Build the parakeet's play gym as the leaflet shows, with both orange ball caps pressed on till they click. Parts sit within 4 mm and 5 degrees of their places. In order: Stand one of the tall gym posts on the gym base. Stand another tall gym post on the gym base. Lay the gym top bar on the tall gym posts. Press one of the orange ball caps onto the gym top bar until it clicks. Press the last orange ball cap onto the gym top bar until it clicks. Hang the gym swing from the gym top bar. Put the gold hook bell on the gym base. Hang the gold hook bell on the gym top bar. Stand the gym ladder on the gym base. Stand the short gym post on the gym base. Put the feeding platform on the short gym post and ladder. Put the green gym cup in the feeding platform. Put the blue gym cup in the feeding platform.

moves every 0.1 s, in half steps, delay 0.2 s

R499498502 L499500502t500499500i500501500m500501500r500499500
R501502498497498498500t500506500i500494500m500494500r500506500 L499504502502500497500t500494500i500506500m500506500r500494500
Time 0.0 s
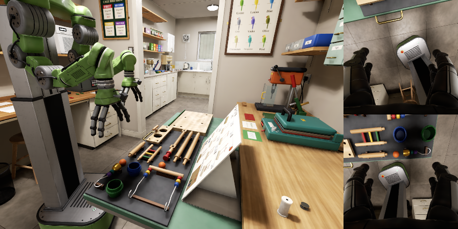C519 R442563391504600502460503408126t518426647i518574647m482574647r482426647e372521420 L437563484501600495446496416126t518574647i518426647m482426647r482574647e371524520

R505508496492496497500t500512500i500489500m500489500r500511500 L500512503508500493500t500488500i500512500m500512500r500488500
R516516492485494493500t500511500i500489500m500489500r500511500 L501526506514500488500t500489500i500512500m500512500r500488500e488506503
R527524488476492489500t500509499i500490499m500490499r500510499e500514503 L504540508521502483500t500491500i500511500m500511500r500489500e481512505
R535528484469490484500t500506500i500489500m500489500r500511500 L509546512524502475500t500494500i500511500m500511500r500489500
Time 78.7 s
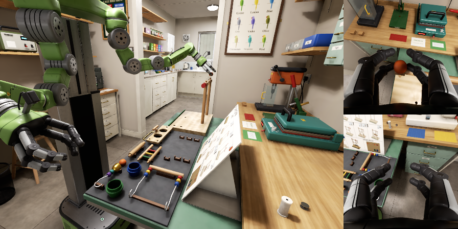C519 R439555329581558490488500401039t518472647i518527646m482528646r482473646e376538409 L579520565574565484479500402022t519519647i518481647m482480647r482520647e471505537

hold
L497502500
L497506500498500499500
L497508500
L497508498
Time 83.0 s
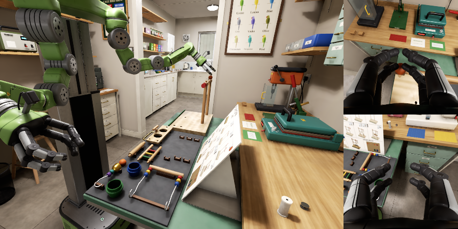C519 R439555329581558490488500401039t518472647i518527646m482528646r482473646e376538409 L579520565574565484479500402002t519508647i518491647m482490647r482508647e470505538

Lt500497499i500506498m500505498r500494498
Lt500487493i500520489m500519490r500480489
Lt500492496i500512494m500512495r500488494
Lt500496498i500506497m500506498r500494497
L497500498t500497499m500505498r500495498
L497504498i500505498
L497508498m500505498
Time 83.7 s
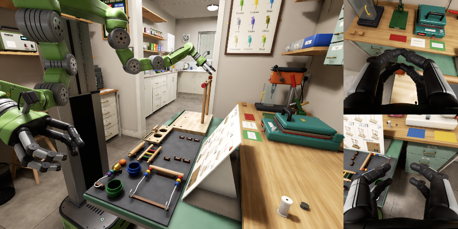C519 R439555329581558490488500401039t518472647i518527646m482528646r482473646e376538409 L579520565574565484479500402000t519506646i518494647m482493647r482505647e470505537

L498510499t500497498
L498514499r500495497
L500518500
L500524500m500505498
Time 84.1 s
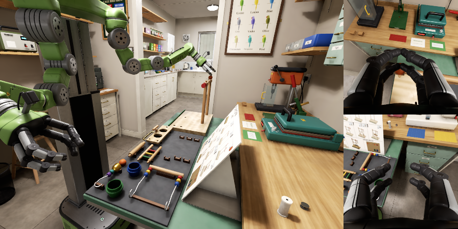C519 R439555329581558490488500401039t518472647i518527646m482528646r482473646e376538409 L579520565575564484479500402000t519506646i518494647m482493647r482505647e470506537

L502528501m500504498r500495498
L502532501r500495498
L502534501499500504500
L502538501i500505498
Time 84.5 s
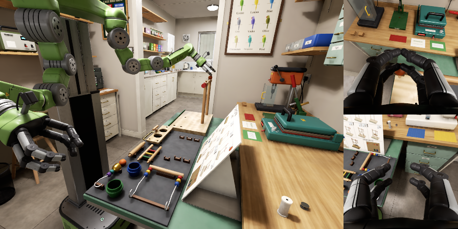C519 R438555329581557490488500401039t518472647i518527646m482528646r482473646e376538409 L579521564575564484479501402000t519506646i518494647m482493646r482505646e470506537

L504542501t500497499r500496499
hold
L503542502
Le502534501
